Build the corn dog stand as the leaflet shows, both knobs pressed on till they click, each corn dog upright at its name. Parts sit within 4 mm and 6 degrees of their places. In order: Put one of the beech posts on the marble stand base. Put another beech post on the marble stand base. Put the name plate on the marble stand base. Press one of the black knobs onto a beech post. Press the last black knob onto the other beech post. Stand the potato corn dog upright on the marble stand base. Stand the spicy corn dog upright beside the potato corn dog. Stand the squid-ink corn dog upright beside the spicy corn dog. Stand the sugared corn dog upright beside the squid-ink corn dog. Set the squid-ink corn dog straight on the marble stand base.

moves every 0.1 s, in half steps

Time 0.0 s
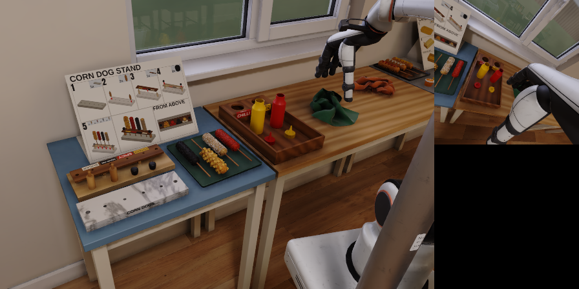C534 R586601493500600501477499597136t521485675i530648677m506649678r482650673l460647646e596527359

hold
B500505500
B500516500
B500532500
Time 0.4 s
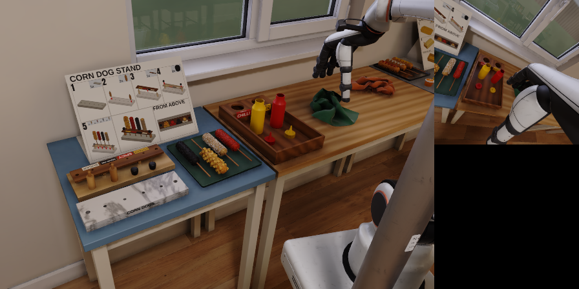C534 R583601493500600501477499597136t521485675i530648677m506649678r482650673l460647646e593527358

B499545500
B499553500
B500556500
B500553500
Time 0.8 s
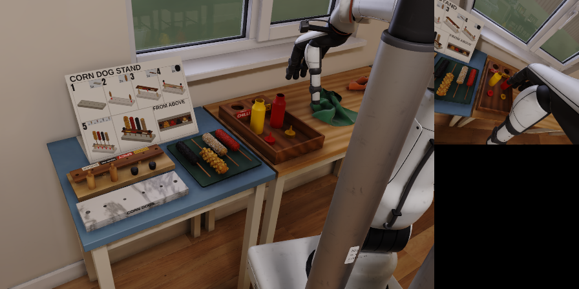C534 R559601487500600501477499597136t521485675i530648677m506649678r482650673l460647646e572527353

B500544500
R503500499 B499531500
B500516500
hold
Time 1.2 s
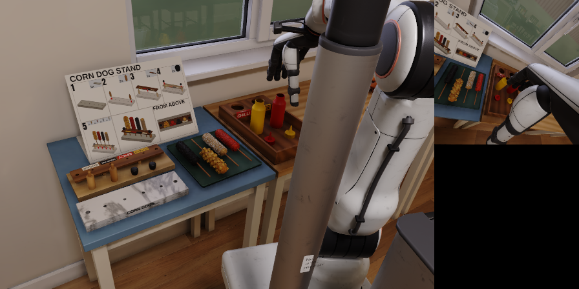C534 R547601484501600501477499597136t521485675i530648677m506649678r482650673l460647646e557527350

hold
hold
hold
hold
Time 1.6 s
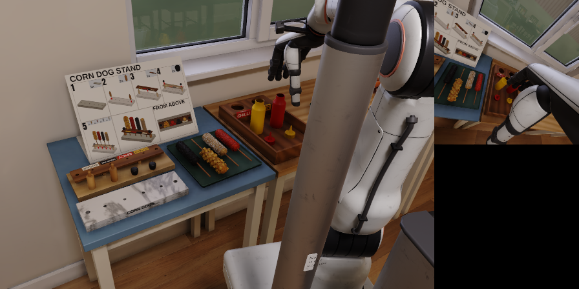C534 R548601484501600501477499597136t521485675i530648677m506649678r482650673l460647646e558527350

hold
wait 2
Ri501500500r500497501
Ri502500500m501500500r500465500l501486506
Ri503500500m502500500r501423476l505444506
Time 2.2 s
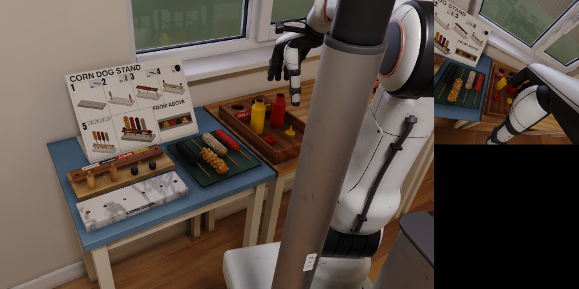C534 R548601484501600501477499597136t521485675i531648677m506649678r482626674l461637650e558527350

Rm503500500r503418439l510413476
Rr504449425l508430440
Rr502485449l504467438
Ri501500500r501499480l501497464
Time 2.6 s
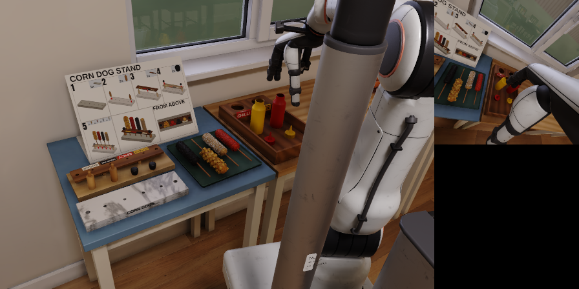C534 R548601484501600501478499597136t521484675i533648677m509649678r486557597l469554592e558527350

Rr500501496l501500492
R496502500t500503501i500494501m500497500r500500498l501501495
R479508496500498500500t500509501i500488501m500491500
R457518494500496500500t500511501i500486500m500488500l500501497
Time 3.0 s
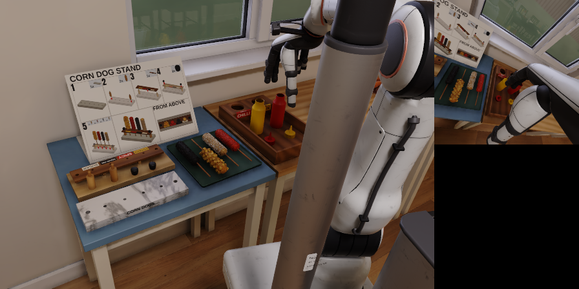C534 R545603484501600501476499597128t521491677i533638678m509643678r486557594l470555585e558528350

R429530489500494500500t500512500i500489500m500488500
R407538487500494500500t500511500i500489500m500488500
R396542485500492500500t500512500i500487500m500488500
R392544485502492501500t500513500i500488500m500488500
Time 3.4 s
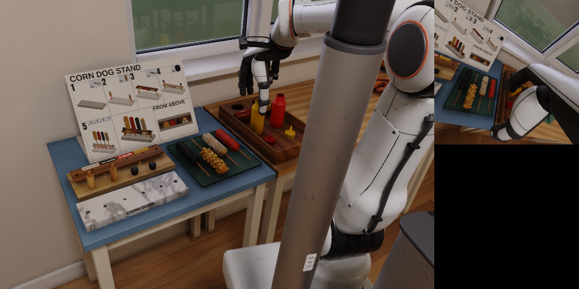C534 R524611481501600501471500596098t522506677i533622678m509627678r486557594l469555585e562527351

R387546484501492503500t500512500i500488500m500488500
R389544485501492503500t500511500i500488500m500488500
R391544486499490502500t500510500i500488500m500488500
R391546486501490503500t500510500i500488500m500488500
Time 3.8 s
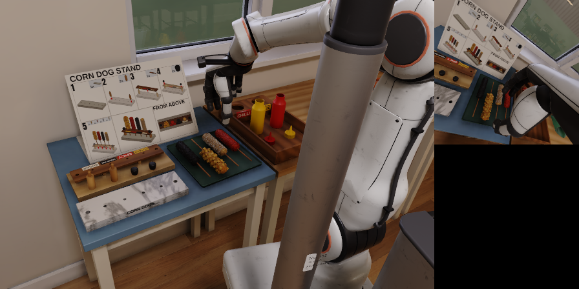C534 R499621478502600500465500594068t522520677i533607678m509612678r486557594l469555585e562526360

R389546485501492503500t500510500i500489500m500488500
R392544485501492503500t500510500i500495500m500489500
R391544486501492503500t500510500i500497500m500495500
R389544485501492503500t500499500m500499500
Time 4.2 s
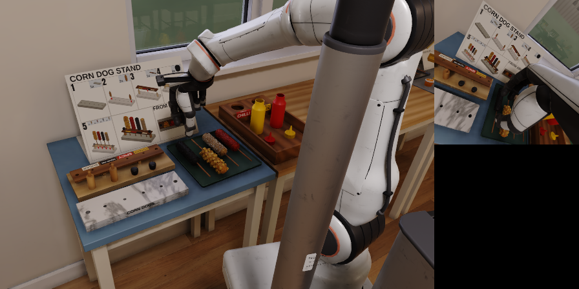C534 R475632475502600500459501591047t522532677i533599678m509600678r486557594l469555585e554526372

R391544486501490503500t501510498i500492499m500494498r500501498l501501498
R388544487500490504500t500502500i500499500m500498500r500501500l501500500
R388544487500492504500t500507499i500497499m500497499r500500499l501500500
R389544485502492504500t501516497i499494498m500492498r500500497l500500497
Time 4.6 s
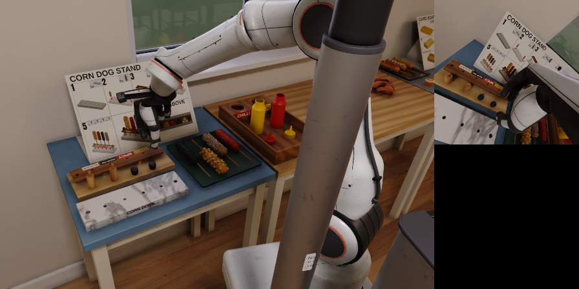C534 R450642471502600500453501588038t522537676i533595677m509597677r486557593l470555584e541529383

R394544486502492504500t499499500i500502500m500501500r500500501l500500501
R397542488501492503500t499495501l500500501
R412536490501494503500t499490502
R432532493501494503500m500502501
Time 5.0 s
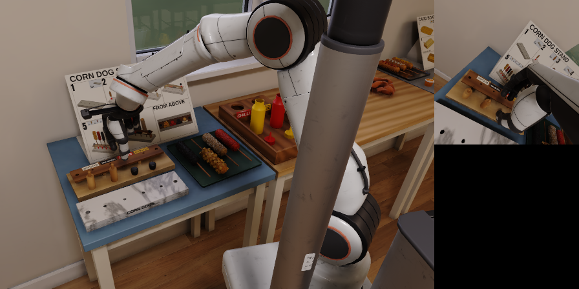C534 R428651468502600500448501585041t521535676i533598678m509598677r486557594l470556585e525535391

R457530497
R481526500
R497514501
hold
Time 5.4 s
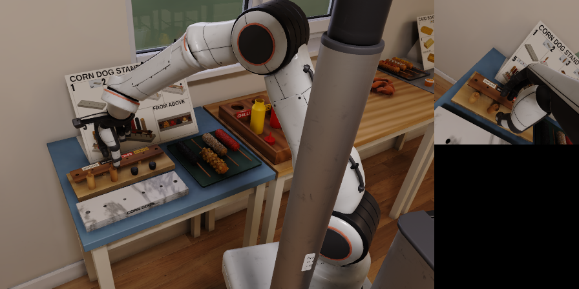C534 R424656468501600500447500585042t521535676i533598678m509598678r486557594l470556585e519539393

hold
hold
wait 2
R504496498
R506494499
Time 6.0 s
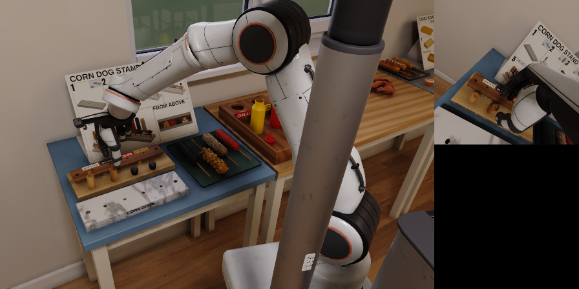C534 R424656468501600500447500585042t521535676i533598678m509598678r486557594l470556585e520538393

hold
R503498499
hold
hold
R500508496501500503500
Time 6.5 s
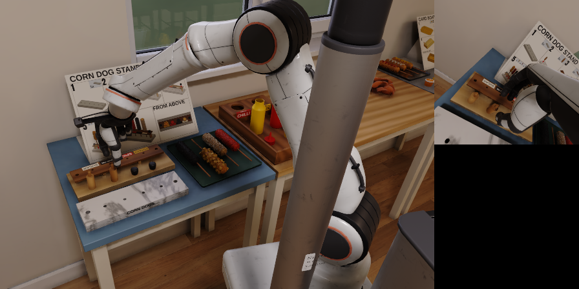C534 R424656468500600501447500585042t521535676i533598678m509598678r486557594l470556585e520538393

R496524491501498503500
R496536491501498503500
R499542494
R501540498
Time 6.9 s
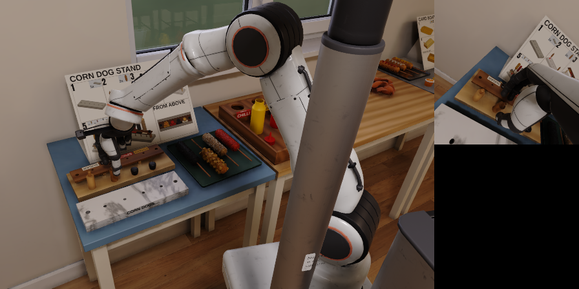C534 R423664467499600500446499584042t521535676i533598678m509598678r486557594l470556585e517540394

R503532499
R503516499
R503506499
hold
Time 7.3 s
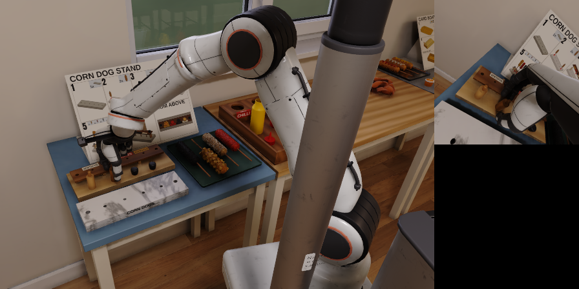C534 R423668467499600500446499584042t521535676i533598678m509598678r486557594l470556585e515542396

hold
Rt500501500i500501500
Rt500506500i500495500m500494500
Rt500512500i500489500m500488500
Rt500511500m500488500
Rt500503500i500497500m500499500
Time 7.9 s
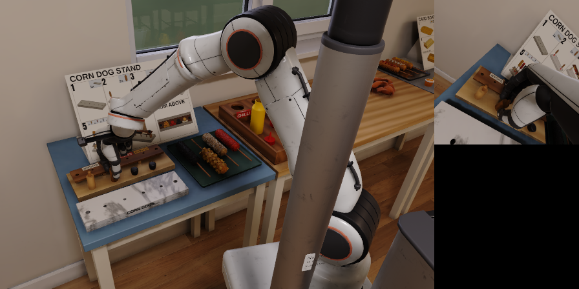C534 R423668467499600501446499584020t521546676i533588678m509587678r486557594l470556585e515542396

Rt500503499i500499500m500498499r500500499l500500499
Rt500501500i500498500m500497500r500499500l501500500
Rt500503500i500496500r500499500
Ri500496500m500497500r500500501
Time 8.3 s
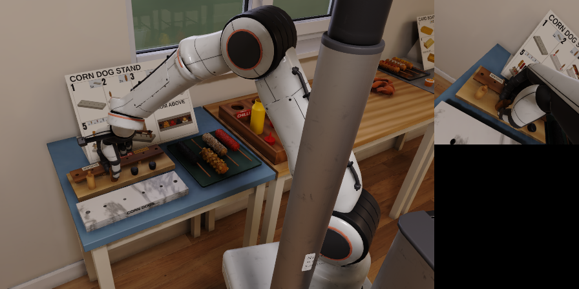C534 R423668467499600501446499584017t521547676i534586678m509585678r486557594l470555584e515542396

Rt500501500i500499500r500501500
Rt500505498i500498499m500497498r500501498l500500498
Rt501510497i499496499m500495498r500500496l500500496
Rt501511497i499496498r500500496l501500496
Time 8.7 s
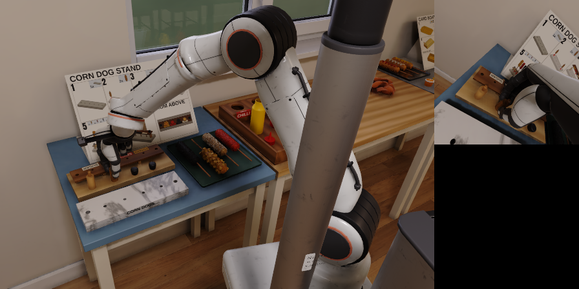C534 R423668467499600501446499584013t522549676i534585678m509583677r486557591l470556582e515542396

Ri499495499r500500496l501501496
Rm500495498r500500496l501501496
Rr500500496
Ri499494498r500501496l500501497
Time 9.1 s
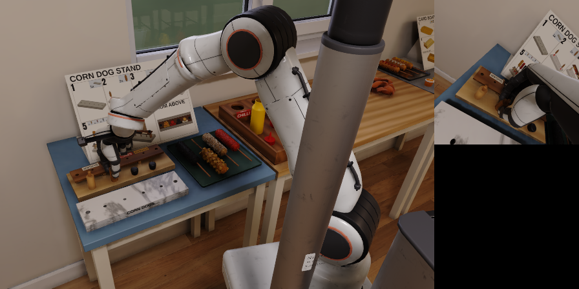C534 R423668467499600501446499584013t522550676i534585678m509583677r486557586l470557577e515542396

Rr500501496l500501497
R504486498
R508466498r499501496l500501497
R534458498502506501500
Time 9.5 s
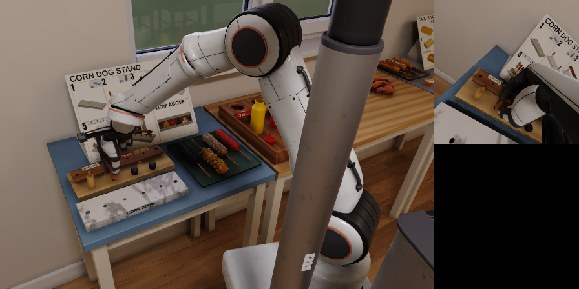C534 R424663467499600501447498585013t522549676i534584678m509583677r486558581l470558574e517540395

R574468499500514500500
R603480498500518500500r500502499l500501499
R613486497500520500500
R617492497500522500500
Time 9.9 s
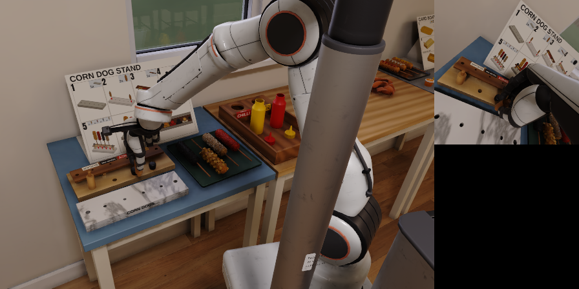C534 R446659466498600502459498591013t522549676i534584678m509583677r486560580l469559572e529533389

R620492497501522498500r499502499
R607494498501518498500
R593496499499516497500
R565506498499512497500
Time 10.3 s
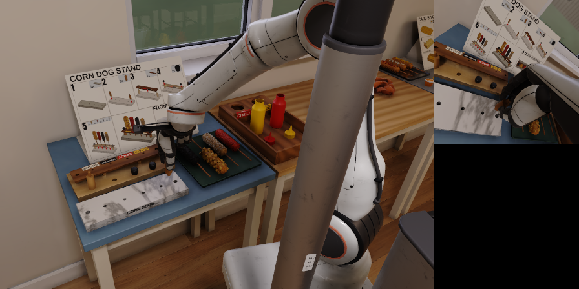C534 R467658466497600502472497596013t522549676i534584678m509583677r485561579l469560572e542528382

R539516498499508497500
R517516499
R504508500
hold
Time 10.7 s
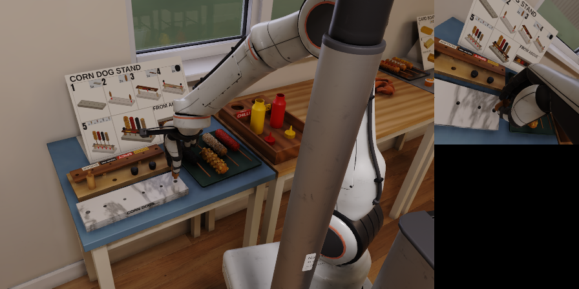C534 R471661466498600502474498597013t522549676i534584678m509583677r485561579l469560572e542528382

hold
hold
R503504495
R503510492502500501500
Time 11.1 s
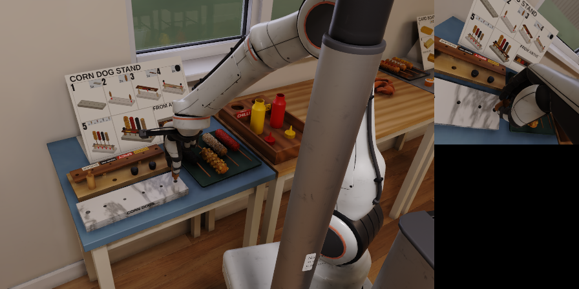C534 R471662466499600502474498597013t522549676i534584678m509583677r485561579l469560572e542528382

R503512495
R503512499
R502512501
R503514499
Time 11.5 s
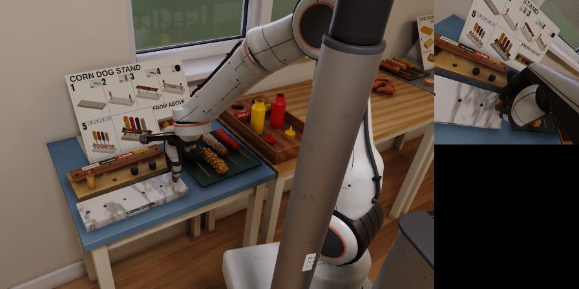C534 R471665465498600502474497597013t522549676i534584678m509583677r485561579l469560572e540529383

R503512499
R503510499
hold
hold
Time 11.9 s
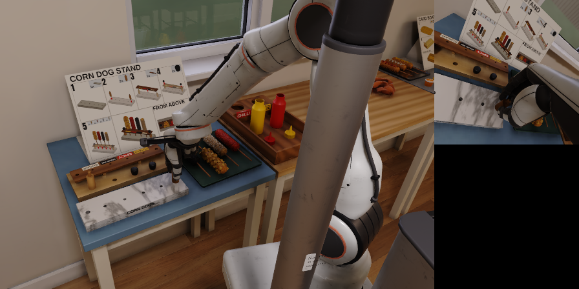C534 R471667465498600502474497597013t522549676i534584678m509583677r485561579l469560572e539529385

Rt501507498i499496499m500497499
R502498501t500502500i500499500m500499500
Rt500499500i500501500m500501500
Rt500499500i500501500m500501500
R501498498t500498500i500502500m500502500
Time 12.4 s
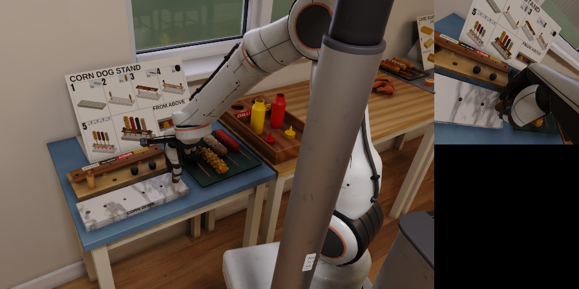C534 R471667465498600502474497597016t522547676i534586678m509584677r485561579l469560572e539529385

Rt500498500i500502500m500503500
Rt500494500i500506500m500508500r500499502l500499502
Rt500493500i500507500m500508500l500500504
R503488499t500496500i500504500m500505500r500497508l500498505
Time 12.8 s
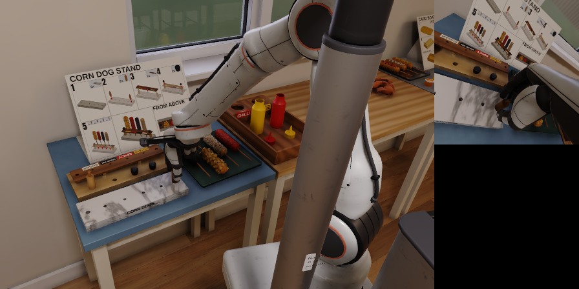C534 R471667465498600502474497597030t521541676i534592678m509592677r486560582l468559575e539529385

R503470499t500493500i500507500m500507500r500498505l502497508
R492452497500498500500r501496506
R473438495500496500500r501498505l500500504
R443448490500492500500l500500503
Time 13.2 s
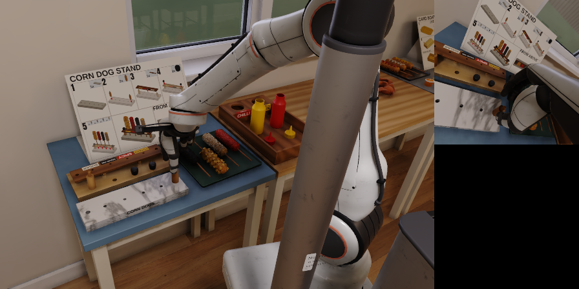C534 R466656465498600503472496596041t521536676i534598678m509598677r487556590l469556582e543528380

R411472487498486499500r500500503
R396494485498484499500r499501502
R389496485497484501500r499501502l501499501
R389496485499484502500
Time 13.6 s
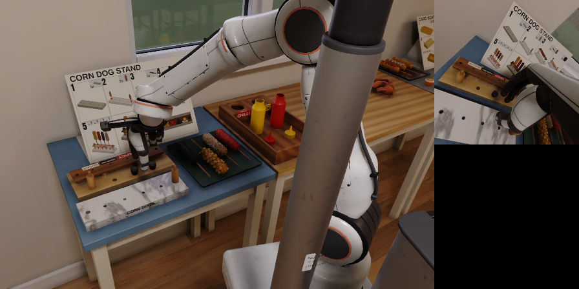C534 R443654462499600502461498592041t521535676i534598678m509598678r486557593l470556584e534530384

R389496485499484502500
R392496485499484502500r500500501
R394494486499484502500
R402496486501486503500
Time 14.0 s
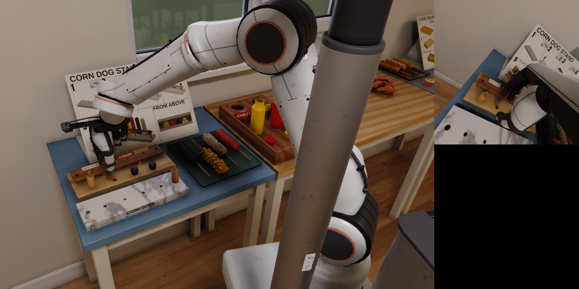C534 R419653458500600501451499587042t521535676i534598678m509598678r486557594l470555585e521536388

R418498489501490503500
R443506493501492503500
R472516496
R489516498501498503500
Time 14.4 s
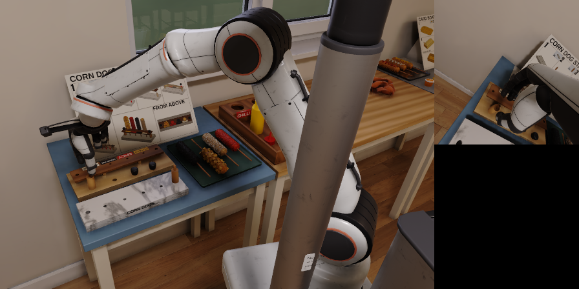C534 R409656457500600501447499585042t521535676i534598678m509598678r486557594l470555585e513541390

hold
hold
R504498500
hold
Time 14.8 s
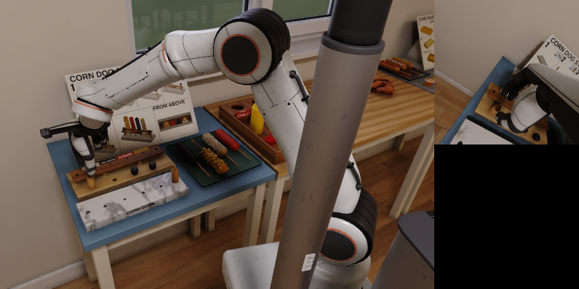C534 R408656457499600501446499584042t521535676i534598678m509598678r486557594l470555585e512542390

R503506499
R503520499499500502500
R503534499
R503540499
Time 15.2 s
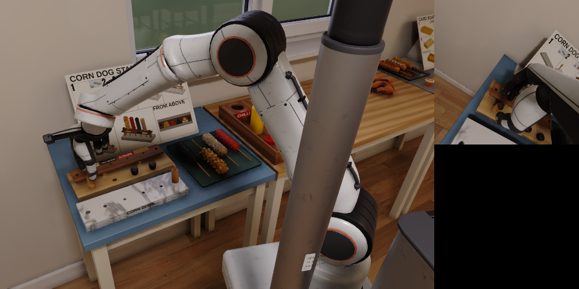C534 R408662457499600500446499584042t521535676i534598678m509598678r486557594l470555585e511543391

R503538499
R503530499
R503518499
hold
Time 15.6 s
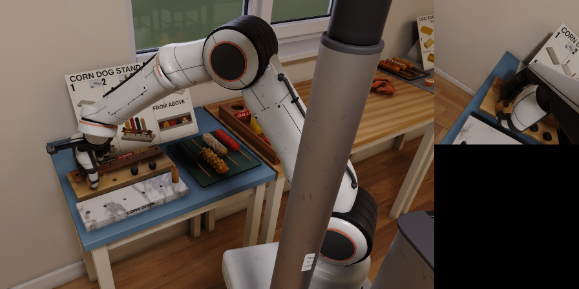C534 R409668457499600500446499584042t521535676i534598678m509598678r486557594l470555585e508545393

hold
hold
Rt500504500i500495500m500495500
Rt500510500i500489500m500490500
Rt500510500i500488500m500489500
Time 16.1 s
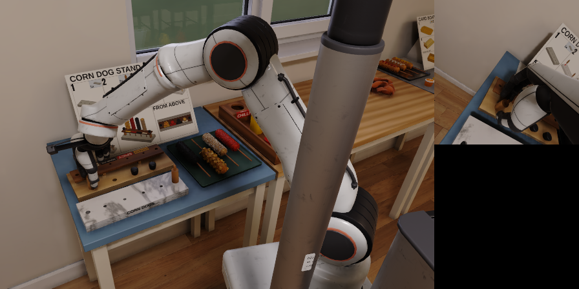C534 R409668457499600500446499584033t521539676i534593678m509593678r486557594l470555585e508545393

Rt500510500i500493500m500490500
Rt500502500i500495500m500495500
Rt500502500m500497500
Rt500498500i500499500m500501500
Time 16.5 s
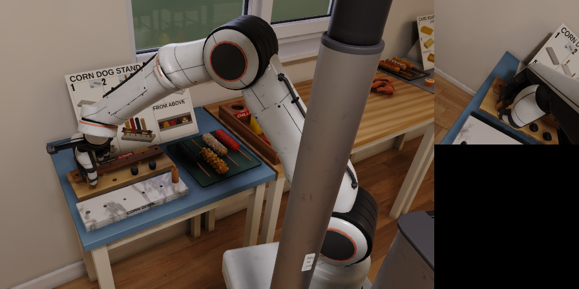C534 R409668457499600500446499584017t521546676i534585678m509584678r486557594l470555585e508545393

Rt500504499i499499499m500498499r500501499l500500499
Rt501508498i499497499m500497499r500500496l501500496
Rt500505499
Rr500500496l501501496
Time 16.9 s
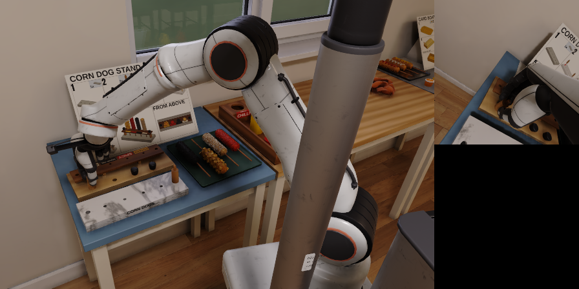C534 R409668457499600500446499584014t521548676i533584678m509583677r486557590l470555581e508545393

Rt500505499i500496499m500497499r500500496l501501496
Rt501506499r500501496
Rt501507498r500501496l501501497
Rt501508498i499496499m500496499r500501496l500501497
